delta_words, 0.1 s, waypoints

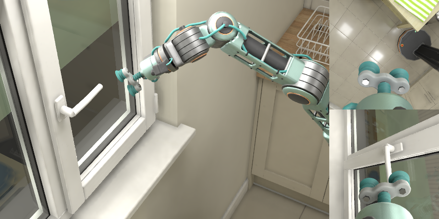R -114 842 1032, -84 54 -8, -54 -83 15, 40. L 709 978 468, -9 100 2, 5 -1 100, 40. Camera 2490, -1 67 74, 100 2 0

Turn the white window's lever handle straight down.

R left 25 down 19 away 19 tipnear 1 tipright 1 L left 1
